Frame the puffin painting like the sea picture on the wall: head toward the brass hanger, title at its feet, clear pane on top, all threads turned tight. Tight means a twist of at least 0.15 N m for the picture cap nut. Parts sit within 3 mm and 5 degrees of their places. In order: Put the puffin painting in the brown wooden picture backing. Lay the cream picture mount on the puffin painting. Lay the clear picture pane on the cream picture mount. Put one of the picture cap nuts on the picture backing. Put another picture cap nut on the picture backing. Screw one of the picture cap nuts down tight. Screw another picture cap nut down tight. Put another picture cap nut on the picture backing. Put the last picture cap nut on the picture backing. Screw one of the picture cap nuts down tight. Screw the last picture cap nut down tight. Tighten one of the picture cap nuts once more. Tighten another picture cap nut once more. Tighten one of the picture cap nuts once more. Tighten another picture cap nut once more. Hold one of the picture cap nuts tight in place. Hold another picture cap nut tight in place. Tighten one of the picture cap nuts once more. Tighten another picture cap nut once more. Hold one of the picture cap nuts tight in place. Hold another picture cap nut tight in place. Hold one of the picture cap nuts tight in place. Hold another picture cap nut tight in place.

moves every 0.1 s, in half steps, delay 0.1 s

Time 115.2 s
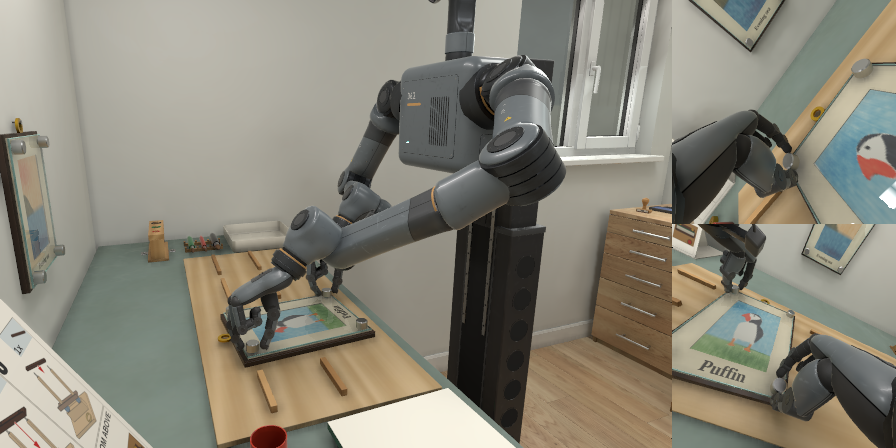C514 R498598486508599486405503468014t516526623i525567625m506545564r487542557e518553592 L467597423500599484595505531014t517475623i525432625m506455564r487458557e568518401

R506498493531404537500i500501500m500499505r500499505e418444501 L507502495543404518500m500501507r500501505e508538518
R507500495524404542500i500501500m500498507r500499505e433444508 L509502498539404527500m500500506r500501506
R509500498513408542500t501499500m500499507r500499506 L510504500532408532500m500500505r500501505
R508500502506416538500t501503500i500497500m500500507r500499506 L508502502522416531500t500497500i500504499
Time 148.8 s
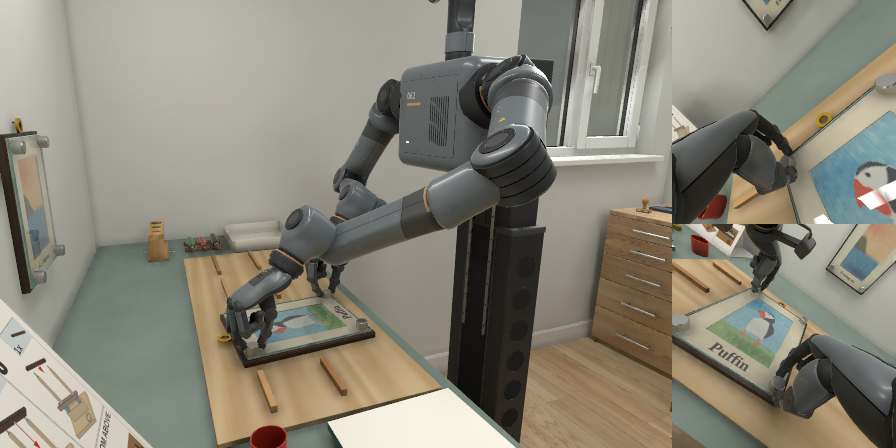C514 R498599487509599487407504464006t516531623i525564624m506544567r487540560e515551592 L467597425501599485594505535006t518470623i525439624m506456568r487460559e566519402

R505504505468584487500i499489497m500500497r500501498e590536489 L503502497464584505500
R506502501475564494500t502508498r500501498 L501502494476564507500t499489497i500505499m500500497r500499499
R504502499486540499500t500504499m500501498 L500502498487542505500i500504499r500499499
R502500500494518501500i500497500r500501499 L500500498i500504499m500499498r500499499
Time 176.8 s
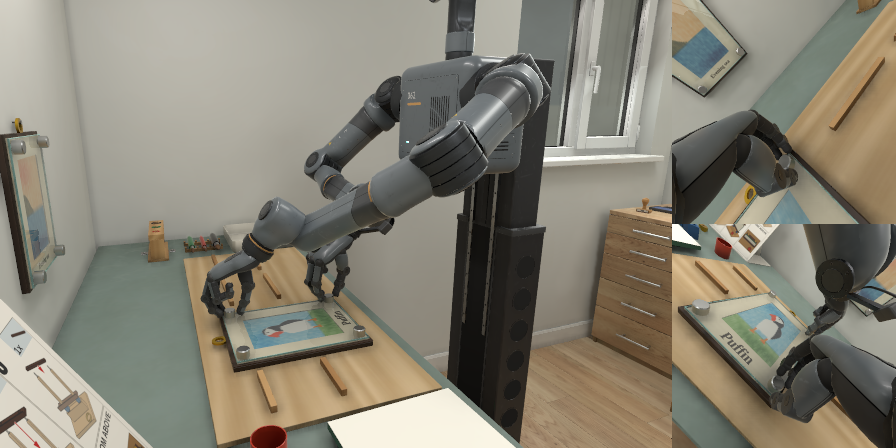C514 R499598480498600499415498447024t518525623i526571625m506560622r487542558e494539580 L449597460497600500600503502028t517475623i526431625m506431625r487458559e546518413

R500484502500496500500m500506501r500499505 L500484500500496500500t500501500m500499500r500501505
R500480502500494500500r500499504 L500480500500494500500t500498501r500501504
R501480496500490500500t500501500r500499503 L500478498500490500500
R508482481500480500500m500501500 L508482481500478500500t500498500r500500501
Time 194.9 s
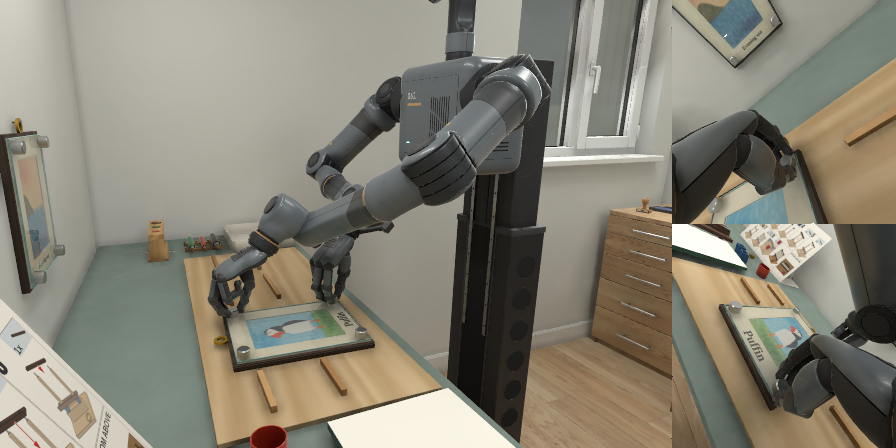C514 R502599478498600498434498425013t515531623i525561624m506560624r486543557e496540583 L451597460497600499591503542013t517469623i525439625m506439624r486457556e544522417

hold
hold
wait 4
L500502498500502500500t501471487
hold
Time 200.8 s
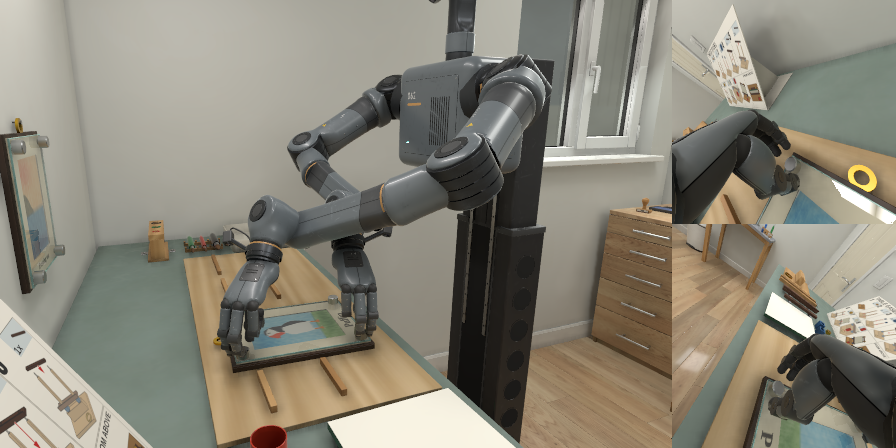C514 R515596437500600498512498401035t517521623i526573624m506572625r487540566e486525545 L464595420499600498523502597035t516479624i526427625m506427624r487460566e551522412

R500510500t500504500i500496500m500495500 L500510500t500495500i499506500m500505500
R500506500t500503500i500496500m500495500 L502506500t500495500i499506500m500505500
Rt500503500i500496500m500495500 Lt500495500i499506500m500505500
Rt500503500i500496500m500494500 Lt500495500i499506500m500505500
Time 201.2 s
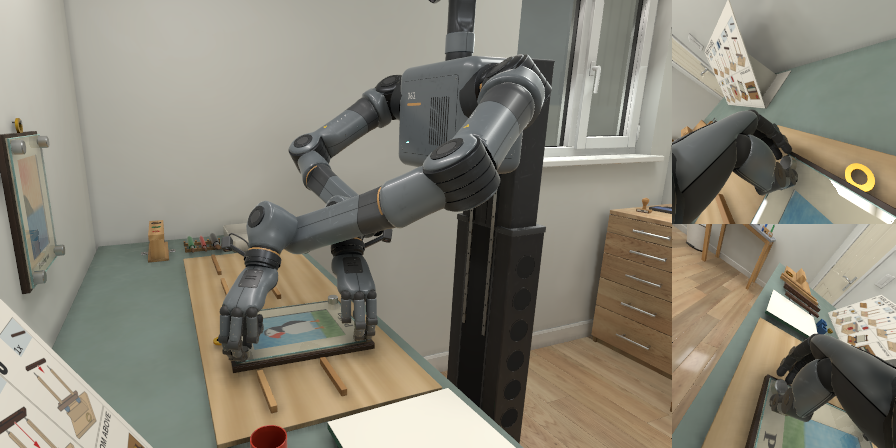C514 R515598437500600498512498401025t517525623i525568624m506566625r487540566e486526544 L464597420499600498523502597022t517473624i525435625m506433624r487460566e551523412

Rt500503500i500496500m500494500 Lt500500499i500502499m500505500
Rt500504500i500496500m500494499 L500500500i500501499m500505500
Rt500501500i500496500m500500499 Lt501492498i500505498m500502499
Rt500505499i500498499m500496498 Lt502478494i499512497m500506497r500500498
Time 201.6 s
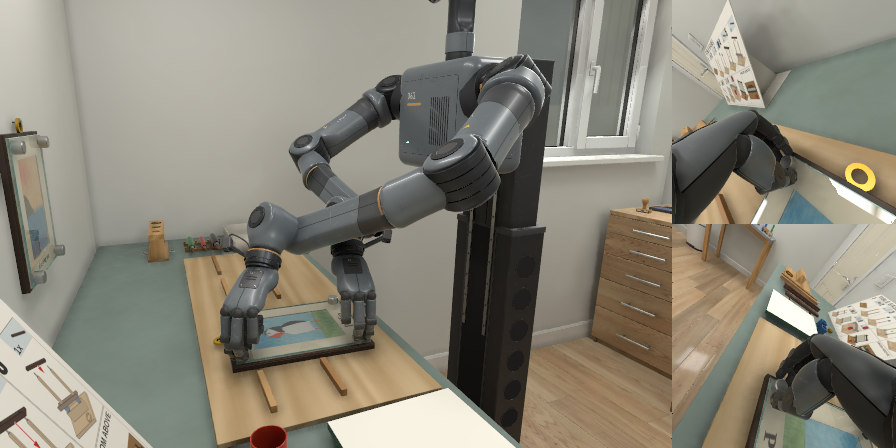C514 R515598437500600498512498401017t517528624i525563625m506561625r487540566e486527544 L464598420499600498523502597018t516472624i525437625m506439625r487460566e551523412

Rt502518495i499493498m500490496r500501498 Lt503472491i499514496m500509495r500500497
Rt502524492i499490496m500487494r500500497 Lt503474491
Rt502522492 Li499514495r500500497
R502500500t502522492i499488496m500487494r500500497 Lr500500497
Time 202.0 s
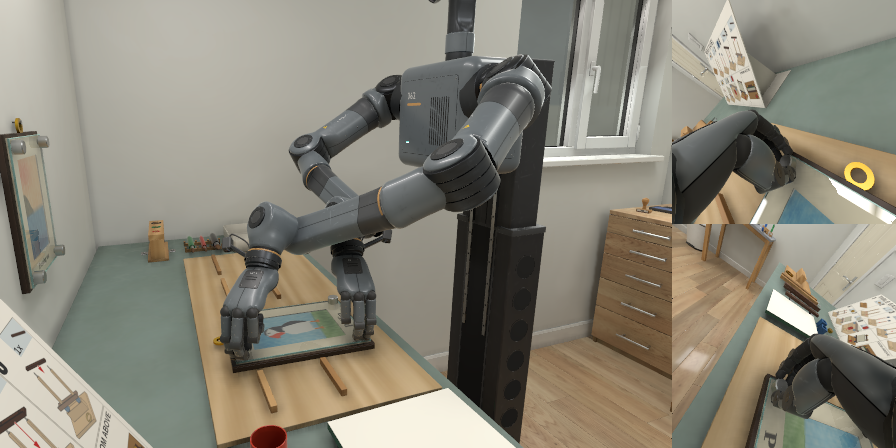C514 R515599437500600498512498401014t517530623i525562624m506560625r487541564e486527544 L464598420499600498523502597014t516469623i525438625m506439624r487460564e551523412

Rr500500497
Lr500500497
Rr500500497
hold
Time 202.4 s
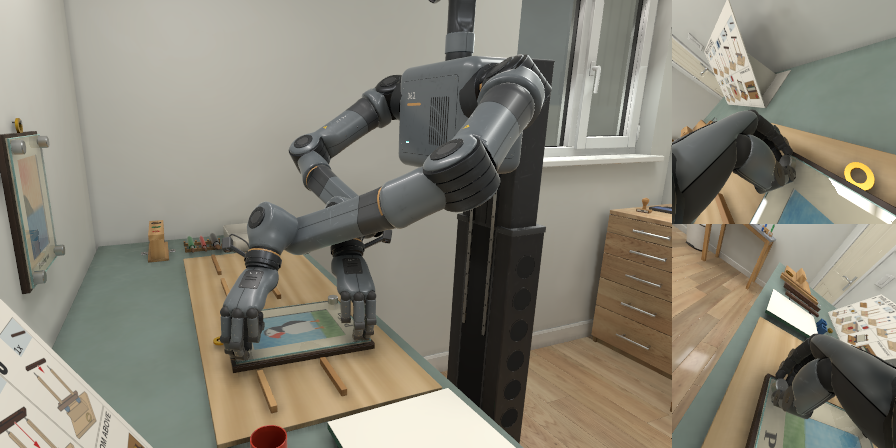C514 R515599437500600498512498401014t517531623i525562624m506560625r487540561e486527545 L464598420499600498523502597014t516469623i525438625m506439624r487460561e551523412

Lt504476491i499514495r500499498
R502500500500502500500r500501498 L500500500500502500500
R500500500500512500500 L500500500500512500500
R500500500500522500500t503523491m500486494 L500500500500522500500t505474491i499515495m500510496r500499499
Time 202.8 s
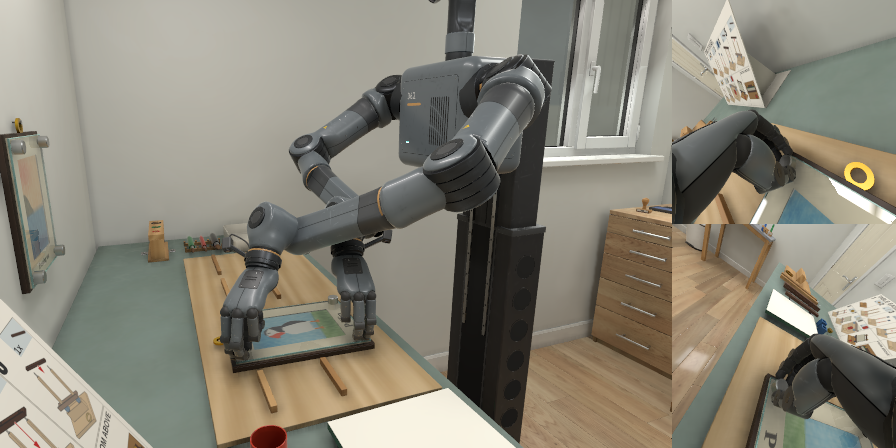C514 R515599437500600498511498401014t517531623i525562624m506560625r487541559e487527545 L464598420499600498524502597014t516469623i525438625m506439624r487459558e551523412

R500500500500526500500t504527490i499486495m500485493r500501499 L500500500500526500500t505471489i499517494m500511495
R500500500500528500500t504522492i499489496m500487494e517526506 L500500500500528500500t504468487i498518493m500513494r500499499
R502500498500528500500t505525491i499487495m500485493r500501499 L500500500500528500500t503467486i498520493
R500500498500526500500t506528489i499486495m500484492 L500500500500526500500
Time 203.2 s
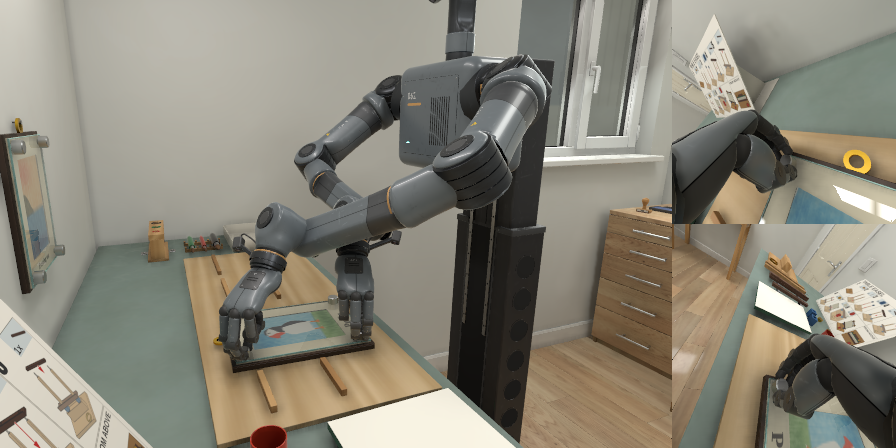C514 R515599437500600498493498400013t515531623i525562624m506560625r487542557e490533546 L464598420499600498541502591013t518469624i525438625m506440624r487458557e554521409

R500498500500516500500t508531487i499485494m500482491 L500500500500518500500i498520492
Rm500483492
Rt509531487
Rt510531487
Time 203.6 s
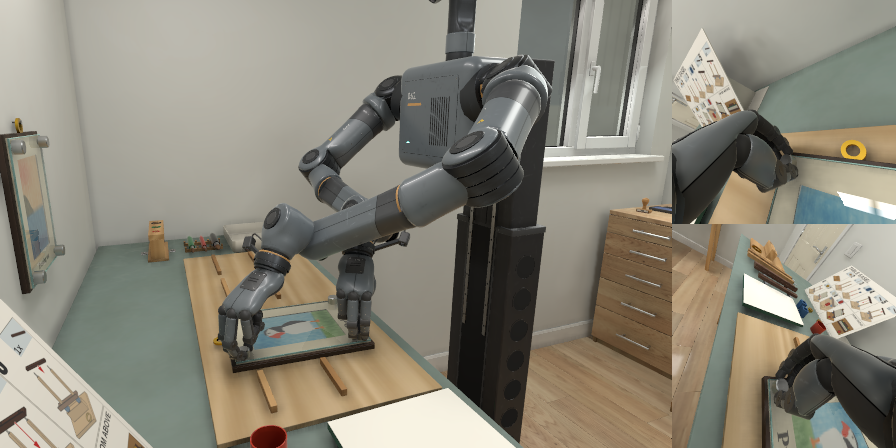C514 R515599437499600498481498402013t513531623i525561624m506559625r486542556e493536547 L464598420499600498552503585012t520469624i525438625m506441624r486457557e557520407

Lt500467485
hold
R500500500500504500500 L498500500500500500500
R500500500500516500500 L498500500500490500500t499468486
R500500500500524500500 L498500500500480500500
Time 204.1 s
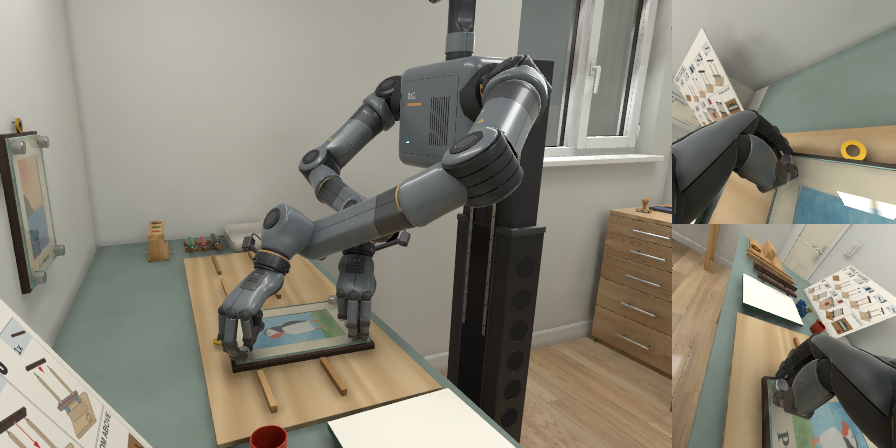C514 R515599437499600498479498402013t515531623i525561624m506559625r486542556e493536547 L464598420499600498550502586012t519469624i525438625m506440624r486457557e556520407

R500498500500518500500 L500500500500486500500
L500500500
R500500500
hold
Rt510532487m500482491
hold
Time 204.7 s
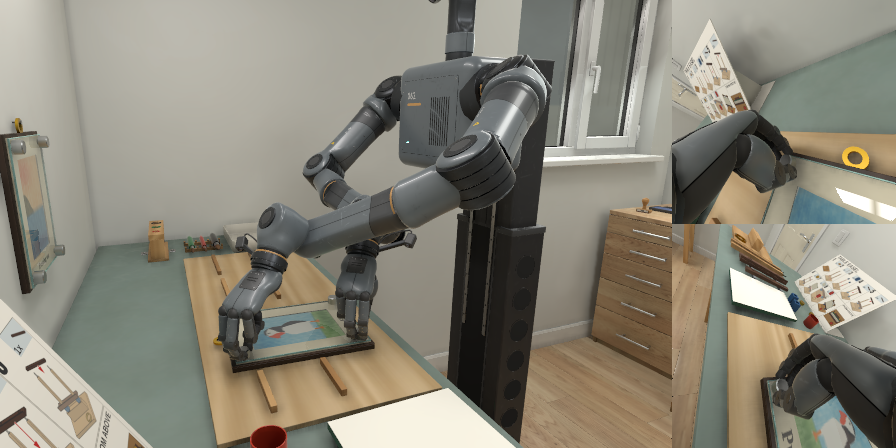C514 R515599437499600498469498405013t515531623i525561624m506560625r486542556e496539547 L464598420499600498543502590013t517469624i525439625m506440624r486457557e555522409

R500500500500500500500t507524491i499489496m500486493 L500500500500500500500t500475491i499515495m500510496
R502498500500494500500t502509498i500496499m500495498 L500500500500496500500t500491498i500505499m500503499e496494501
R502498500500488500500t499500500i500501500m500501500 L500500500500494500500t500501500i500499500m500499500
R502500500500486500500t499499500m500502500 L500500500500494500500t500501500i500499500m500499500
R502500500500486500500t499499500i500501500m500502500 L500500500500496500500t500501500i500498500m500498500
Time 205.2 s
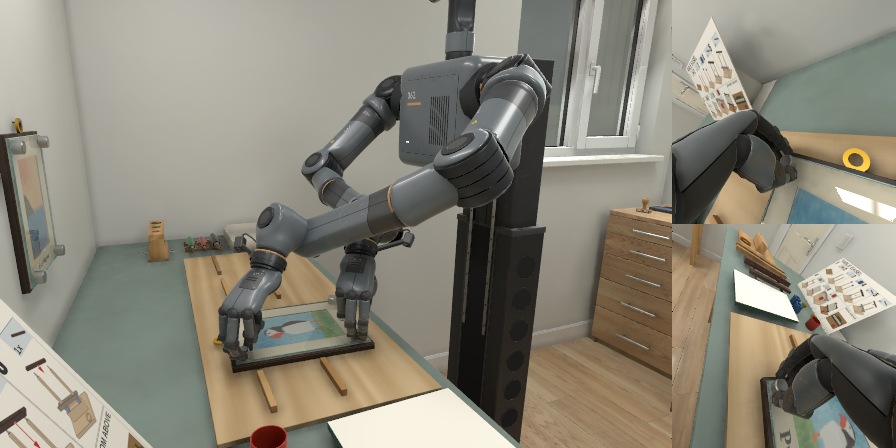C514 R515599437499600498474498403015t516529623i525562624m506560626r486542556e495538547 L464598420499600498540502591015t517470624i525438626m506439624r486457557e554521409

R500500500500490500500t500498500i500502500m500502500 Lt500502500i500498500m500498500
R500498500500494500500t500495499i501506500m500507499r500499502 L500500500500498500500t500505499i501494499m500494499r500501502
Rt501490499i501511500m500514498r500499505 Lt500511499i501490499m500488500r500501505
R500498500t501493500i501509500m500510499r500499505 L500496500i501492499m500491500r500501505
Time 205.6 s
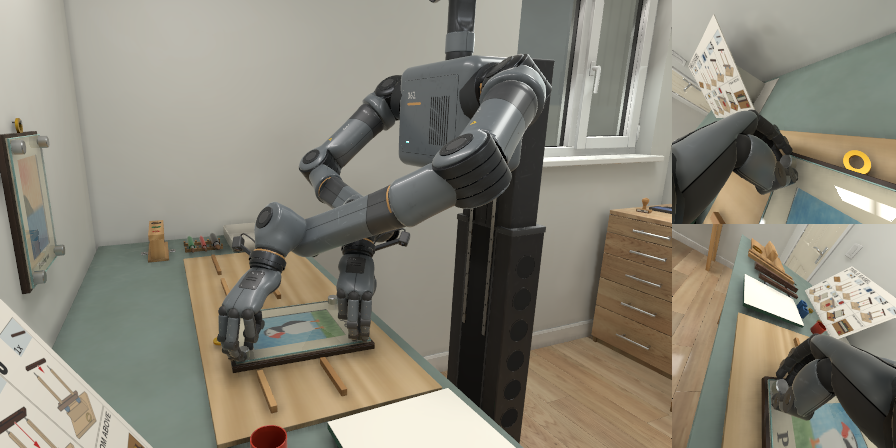C514 R515598437499600498482498402022t515527623i525565624m506564626r487542557e493536547 L464598420499600498538502592021t517473624i525434625m506435624r487458557e553521410

R500492500500498500500t501496501i500504501m500505500r500499506 L500490500t499505500m500495501r500501506
R500484500500496500500r500499505 L500484500500498502500t499500500r500501505
R500480500500494500500t501501500i500499500r500499504 L500480500500496500500r500501504
R499478506500492500500t501501500r500500503 L499478506
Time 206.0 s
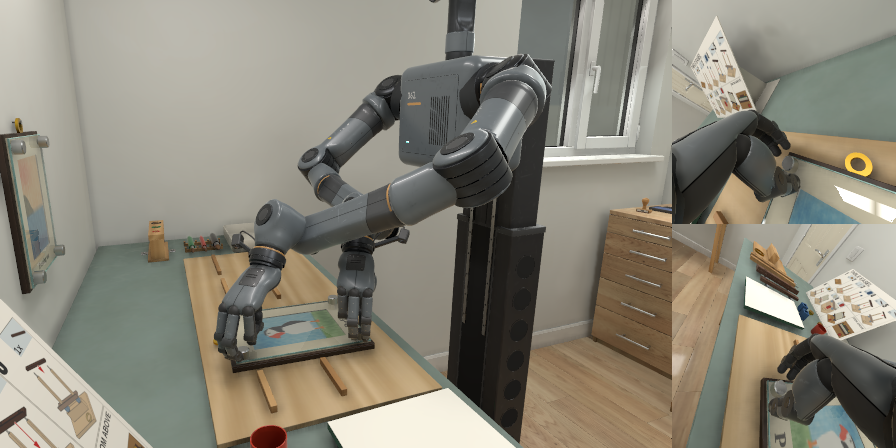C514 R515597437499600498484498401038t516519624i526574625m506574625r487540564e492535547 L464596420499600498537502593038t517481623i526427624m506426625r487459564e554521409

R489480530500494500500e476482527 L489480530500502500500r500500501
R479484559e470482555 L479484557498506500500
R470490581 L472488582498508500500
R467494595500498500500 L466494597500510500500e454508541
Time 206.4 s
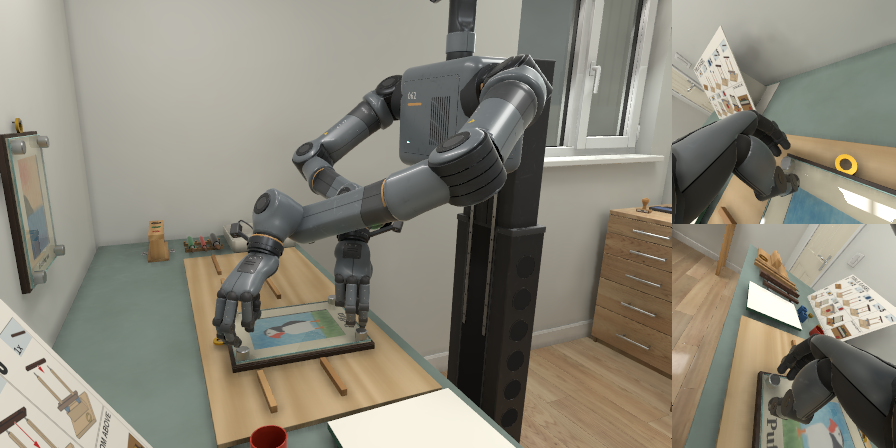C514 R514593441499600498488498401036t517520624i526573625m506574625r487540567e487531553 L462592424499600498538502593037t517480623i526426624m506426625r487460566e551521411

R466498599 L466498601500512500500e450506549
R467504595 L467502597500512500500e454510553
R472510582500498498500 L472508582500510500500e465512550
R477512567 L478510565500508502500e472510543
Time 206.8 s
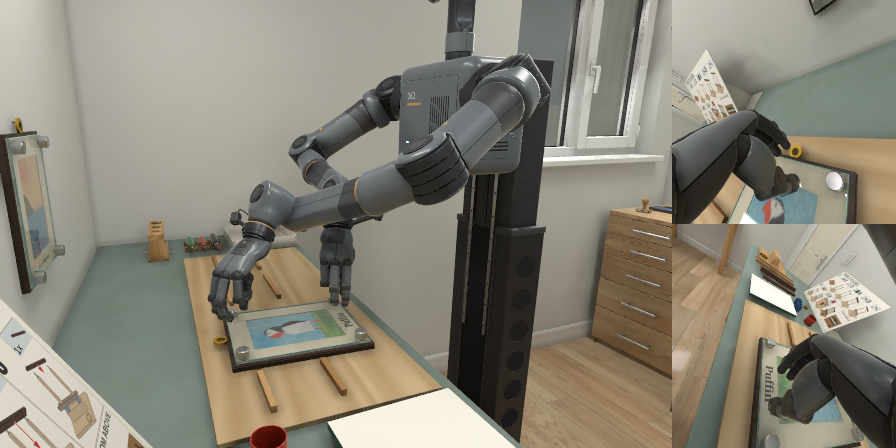C514 R506592465499600497488497401036t517520624i526573624m506574625r487540567e484527575 L454591448499600498546503589037t517480623i526426624m506426625r487460566e540523421

R484510546 L484508546500506502500e481506531
R490508528 L492508529502504500500e488504520
R497506516 L495506515
R498502508 L497502505
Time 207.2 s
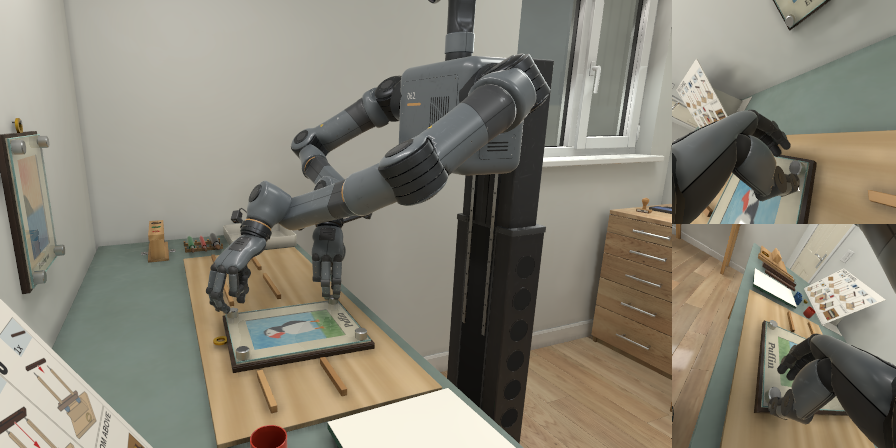C514 R502594476500600497489497401036t517520624i526573624m506574625r487540567e484524586 L450593459499600498550503586037t517480623i526426624m506426625r487460566e535524429

L499500504
hold
hold
hold
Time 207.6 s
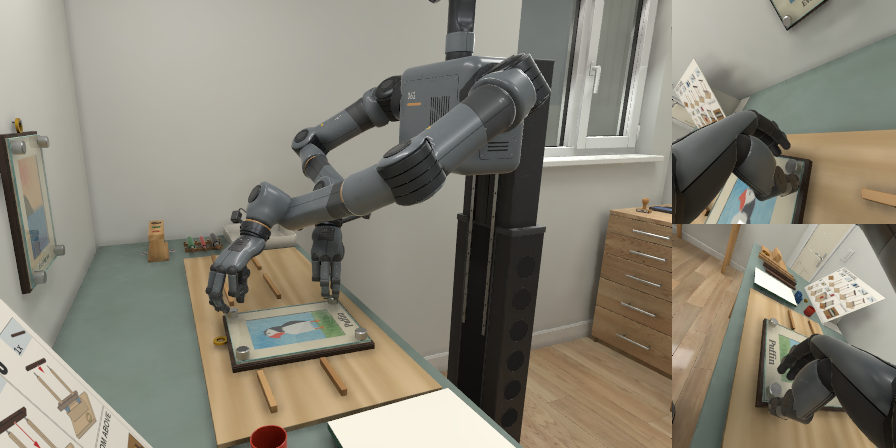C514 R502594477500600497489497401036t517520624i526573624m506574625r487540567e484524587 L450593460499600498550502586037t517480623i526426624m506426625r487460566e535524430

hold
R502508500 L502506500
R502514500t500503500i500498500m500497500 L504514501t500498500i500502500m500503500
R502516500t500505500i500496500m500495500 L504516501t500496500i500504500m500505500
R500514500i500496500m500495500 L502514500t500496500m500505500
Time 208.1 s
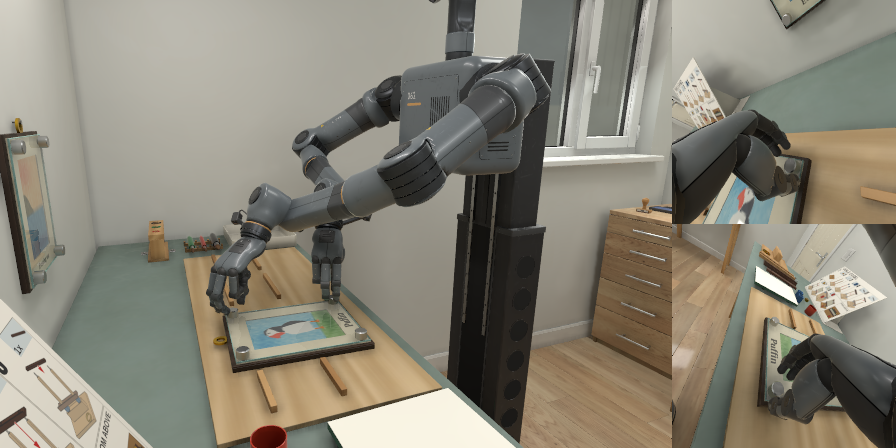C514 R502596477500600498489498401035t517521624i526573624m506573625r487540567e485525586 L450595460499600498550502586036t517480623i526427624m506427625r487460566e535525430

R500512500t500504500i500496500m500495500 L500512500t500496500i500504500m500505500
R500508500t500504500i500496500m500495500 L500508500t500497500i500504500m500505500
Rt500504500i500496500m500495500 Lt500497500i500504500m500505500
Rt500504500i500496500m500495500 Lt500497500i500504500m500505500
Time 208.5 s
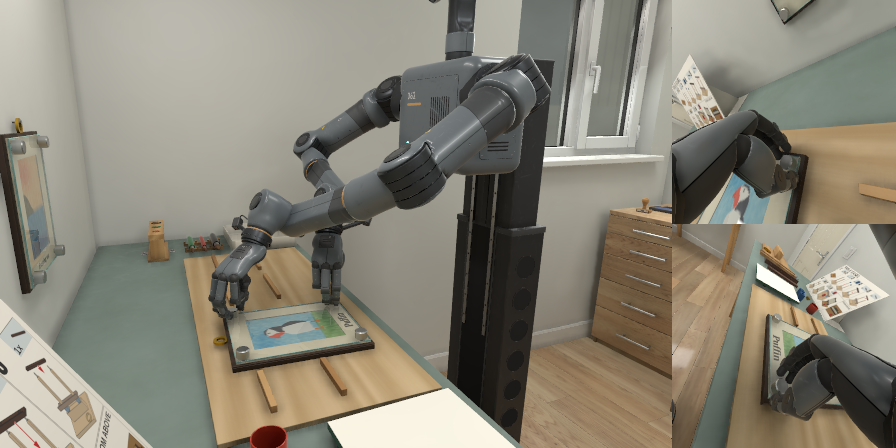C514 R502598477500600498489498401024t517526624i525567625m506567625r487540567e486526586 L450598460499600498550502587026t517475623i525432624m506434625r487460566e536526431

Rt500504500i500496500m500495500 Lt500496500i500504500m500505500
Rt500499500i500495500m500495500 Li500504500m500506500
Ri500495500m500499500 Lt500496500i500504500m500500499
Rt501513496i500495498m500495497r500500499 Lt500501500i500500501m500502499
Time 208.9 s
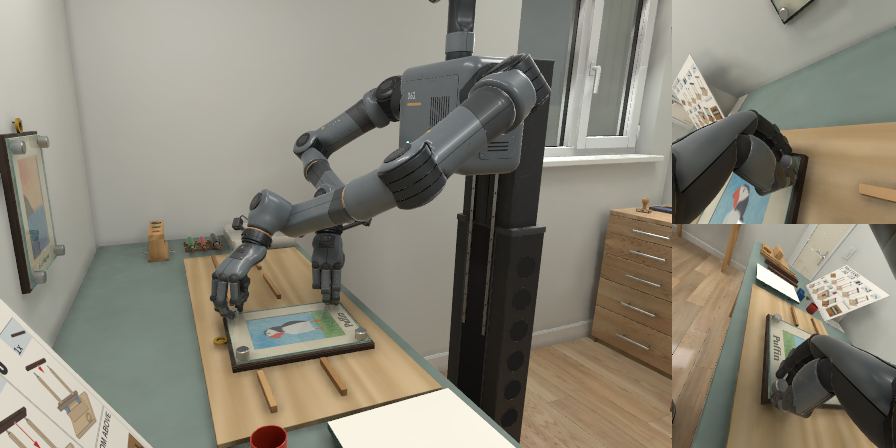C514 R502598477500600497489498401018t517528624i525563625m506562625r487540567e486526586 L450598460499600498550502586018t517472623i525436625m506438625r487460566e536526431

Rt503527491i499491496m500489494r500500497 Lt501488497i500505499m500507497r500500499
Rt503531488i499488495m500487493 Lt502478493i499510496m500513495r500500497
Rt503524492i499490497m500490496r500500497 Lt503477492i499511495
Rr500500497 Lt503477492i499512496m500513494r500500497
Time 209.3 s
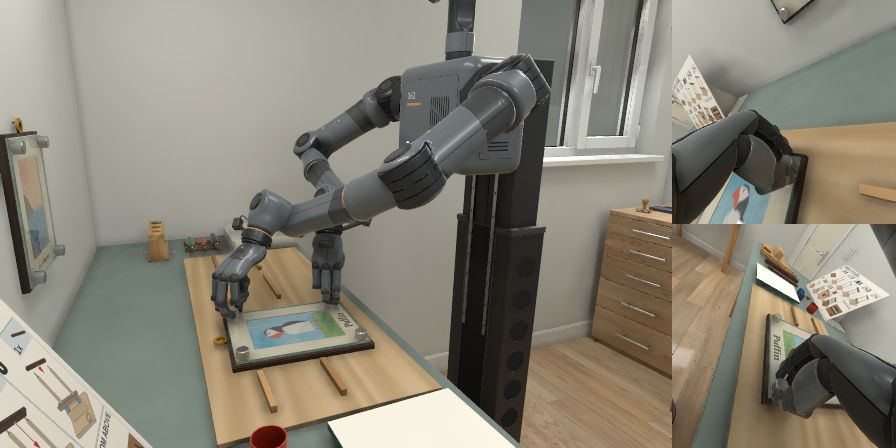C514 R502599477500600498489498401014t517531623i525562624m506560624r487541564e486526586 L450598460499600498550502586015t516470623i525438625m506439625r487460565e536526431

Ri499489496m500489495r500500497 Lr500500497
Rt503527489i499487495m500488494r500500497
Rt504529489i499486495m500487494r500500497 Lr500500497
Rt504529488
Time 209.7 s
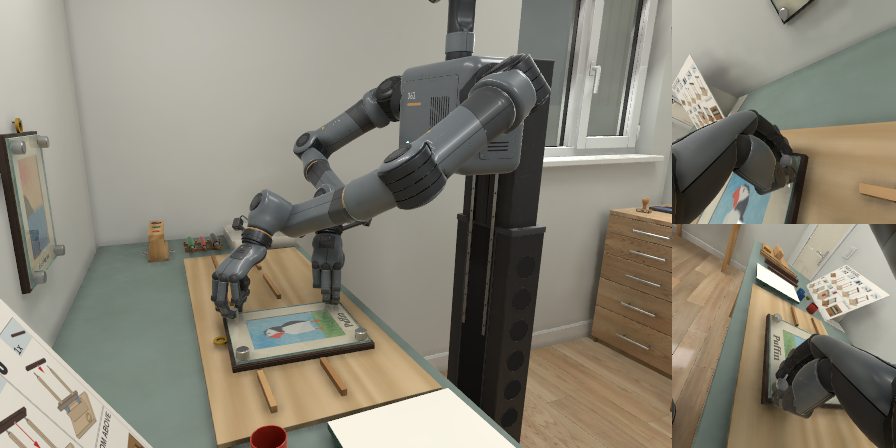C514 R502599477500600498489498401014t517531623i525562624m506560624r487541561e486526586 L451598460499600498550502586014t516469623i525438625m506440625r487460561e536526431

Rt504531487i499485495m500486493r500501497 Lr500499497
L500500500498502500500
R500498498500510502500 L500500500498512500500
R500500498500522502500i499485494r500501499 L500500500500522500500m500513495r500499499
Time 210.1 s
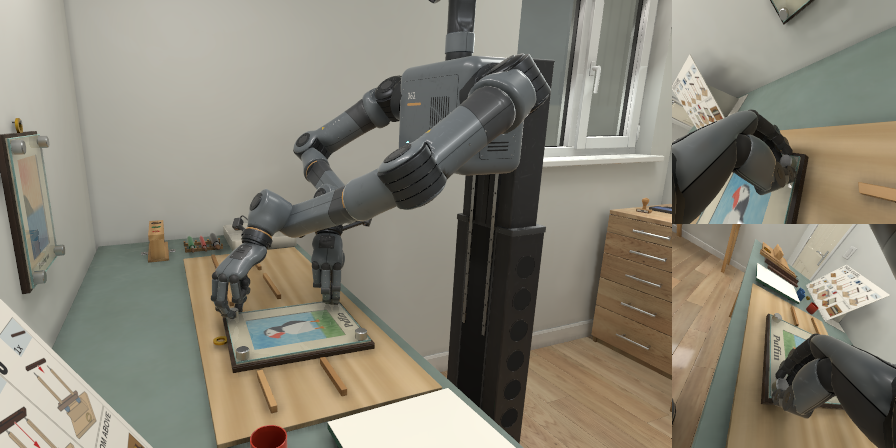C514 R502599477500600498489498401013t516531623i525562624m506560624r487541557e486526586 L451598460499600498551503586014t516469623i525438625m506440625r487459558e536526431

R500500498500528500500 L500500500502526500500t504476491m500513494r500499499
R500498498500528500500 L500500500500528500500t503478492m500513495r500499499
R498498498500528500500 L500500500500528500500r500499499
R498498500500526500500e515522495 L500500502500526500500t501477491i499513495m500512494e507484477
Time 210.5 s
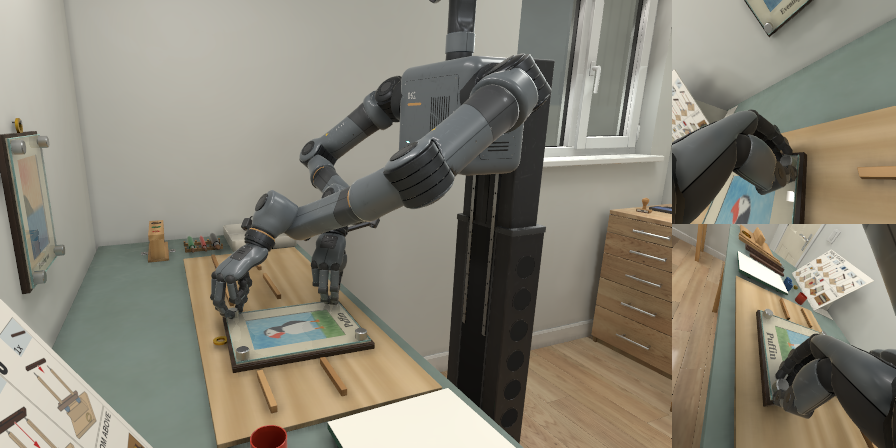C514 R502599477499600498471498404013t515531623i525561624m506560624r486542557e491533587 L451598460498600498566503575013t518469623i525438625m506441625r487458557e538525426

R498498500500516500500t508531487m500485493 L500500502500516500500t500474490i499515495m500513494
R500498500 Lt499471488i499517493m500514492
Lt499470487i499518493m500515492
Rt510531486m500484492
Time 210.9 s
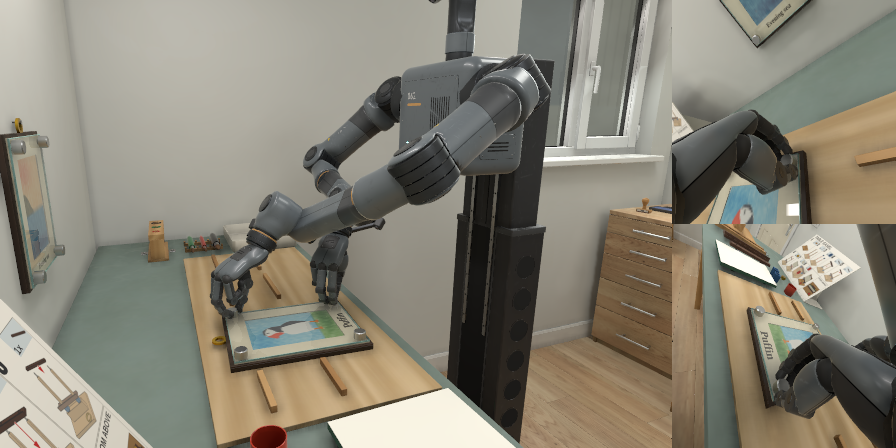C514 R502599477499600498460498409013t513531623i525561624m506561624r486542556e493536587 L450598460498600498575503567013t520469623i525438625m506442625r486457556e539523423

L502500500
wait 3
Rt511531487
L502500502t498470487
hold
hold
R502498500500490500500 L500500502500514500500
R500498500500480500500 L500500500500526498500
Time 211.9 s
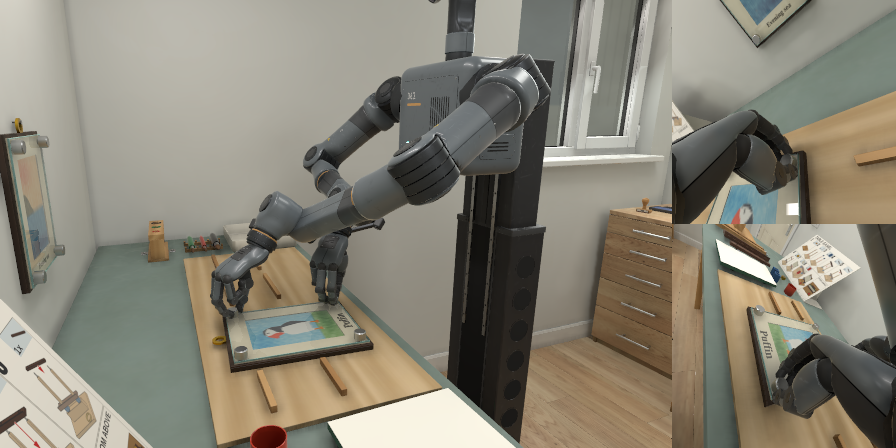C514 R502599477499600498460498408013t516532623i525562624m506560624r486542556e493536587 L451598460498600498574503567013t519469623i525438625m506441625r486457556e539523423

R500498500500486500500 L500500500502520500500t497470487m500514493
Ri499483494m500487494 L500500502502508500500
hold
Lt511476490i499518494m500508497
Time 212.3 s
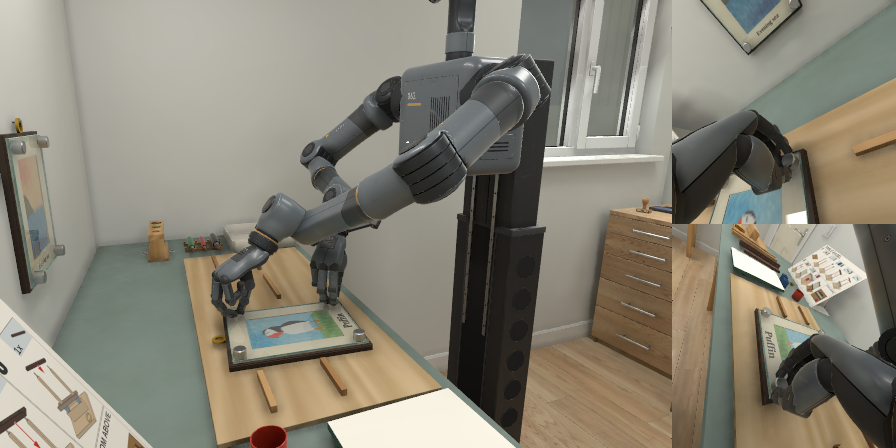C514 R502599477499600498469498405013t518532623i525563624m506559624r486542556e491533587 L451598460498600498582503557000t509461620i525438624m506450621r486457556e541522420

Lt508482492m500512495
Rt503531486 Lm500513494
Lt506482491i499510496m500514493
Lt502508505i501493503m500500502r500503510
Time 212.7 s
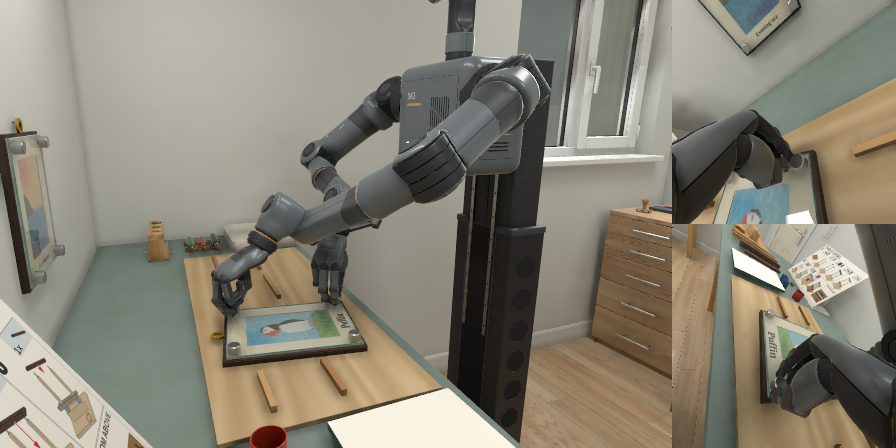C514 R502599477499600498469498405012t520532623i525563625m506557623r486542556e491533587 L451598460498600498582503557000t515454619i524447622m506448623r486457556e540522420

Lt502506505m500501502
R500500500500500500500t502530487m500491495 L500500500t502504504
Lt502501501i500501500m500503499
Lt503487495i499510497m500509495r500499499
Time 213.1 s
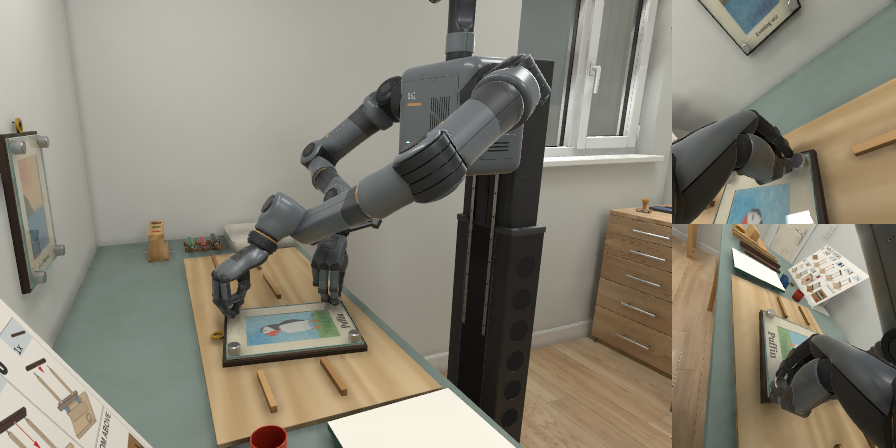C514 R502599477499600498469498405012t520532623i525564625m506557623r486542556e491533587 L451597460498600498582503557000t516458623i525441625m506447626r487460566e540522420

Lt505475488i499516494m500515491r500500497
Lt505472485i499516493m500516490r500500497
R500498500 Lr500500497
R500494500 L500494502t505476487r500500497
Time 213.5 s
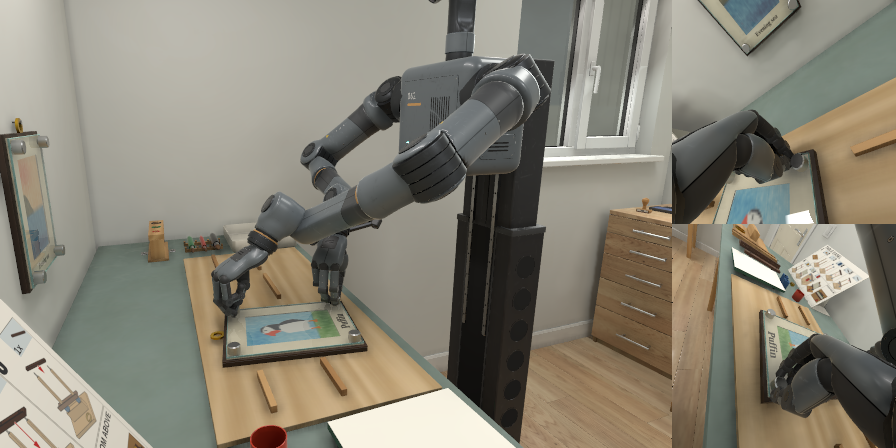C514 R502599477499600498469498405012t519532623i525564625m506557623r486542556e491533587 L451598460498600499582502557000t516453621i524446624m506450624r487460563e540522420

R500490500t501530487i498481493 L500490500t504483492i499510496m500511494r500500497
R500484500 L500484500t503488495i499507497m500508496r500500497
R500480500 L500482500t502492497i500505498m500506497r500500497
R500480500 L500484500t502489495i499507497m500507496r500499497
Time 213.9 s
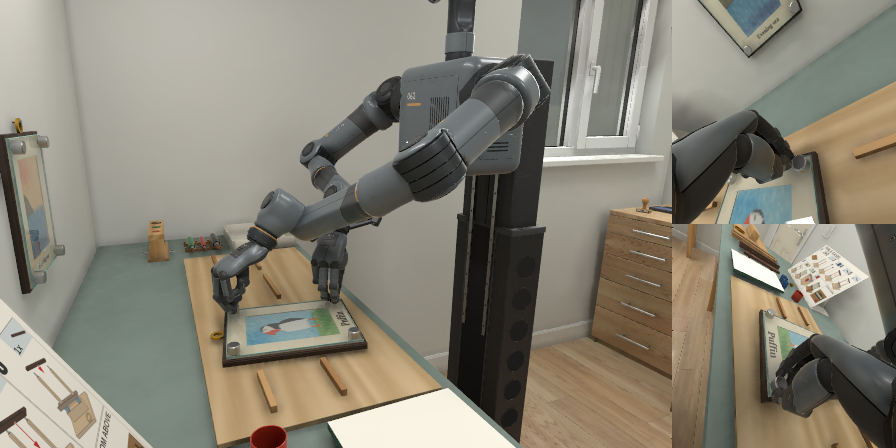C514 R502597477499600498469498405012t517533623i525564625m506558624r486542556e490533587 L450595460498600499582502557000t516454622i524446624m506450624r487460560e540521420

R502482500t502519493i499487496m500493497 L502486500m500507496
R502486500t502504499i500497499m500498499 L502488500t501499498i500499499m500498498r500500502
R502490500t502499500i500501500m500501500 L500492500t501516502i501488501m500489500r500501505
Rt502498501m500501500 Lt500524502i502482501m500476502r500501506
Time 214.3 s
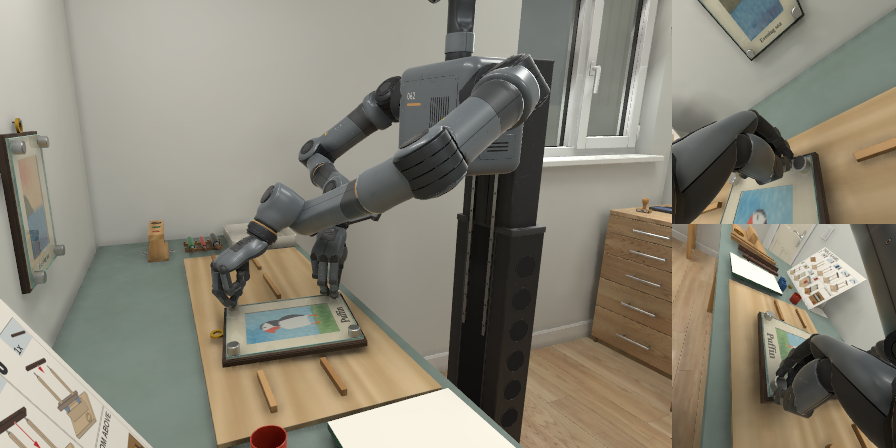C514 R502594477500600498469498405013t516532623i525566625m506558624r486542556e490531588 L450592460498600499582502557000t517455621i524444623m506448624r487459559e540520419

R502500502t501495501i500503500m500506501r500499502 L500500500t500523502i501484501m500481501r500500506
Rt500490501i501508500m500511501r500499505 Lm500488500r500500505
Rt500489500i501509499m500513500r500499505 Lt500505500
Ri501505500r500499506
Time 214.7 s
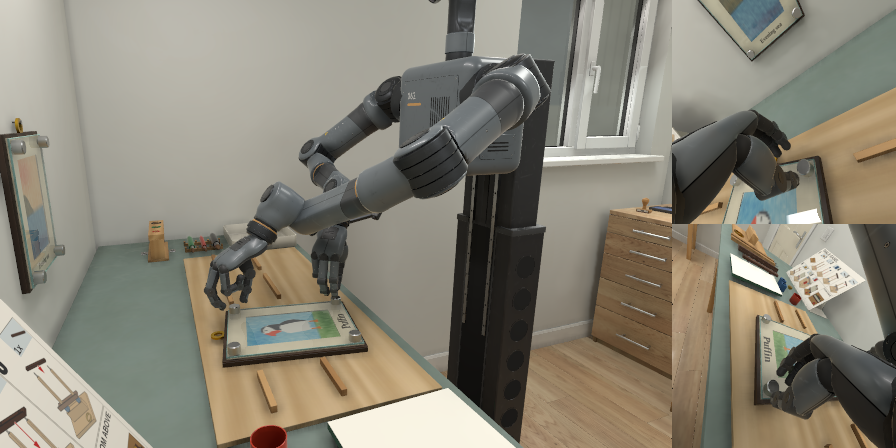C514 R502594477499600498469498405025t517526624i526570625m506566624r487541560e489531588 L450592460498600499582503557035t517479623i526427625m506428625r487460566e540520419

Rt500496500m500505500r500499505 L502500500
Rr500499504
hold
Rr500500501
hold
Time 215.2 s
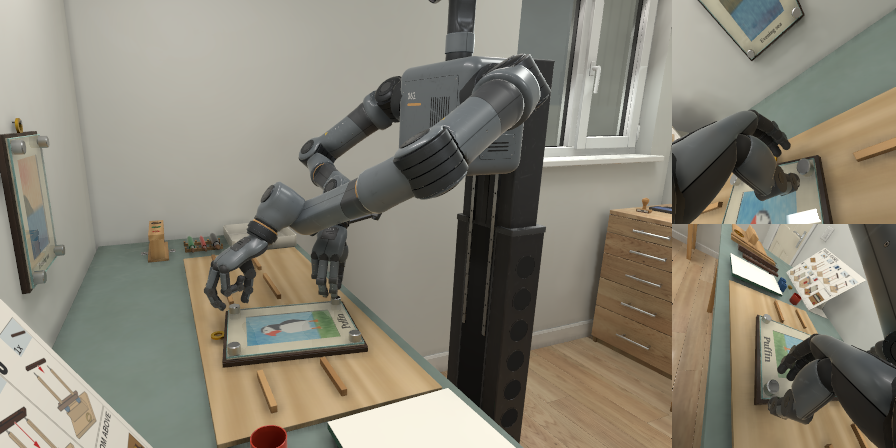C514 R502594477499600498469498405036t517520624i526573625m506573624r487540566e489531588 L451592460498600499582502557036t517480623i526427625m506427624r487460567e540520419

R496490501500502502500t500496500i500503500m500504500r500500501 L501492496500500502500t500504500i500496500m500496500
R484464509495510503500t500491500i501509500m500510500 L508464483497502505500t500509500i501491500m500491500
R465442519493518505500t500487500i501512500m500513500 L517442469494502507500t500512500i501488500m500488500e523468460
R444444531490524508500m500509500 L526444448494502509500e538464449
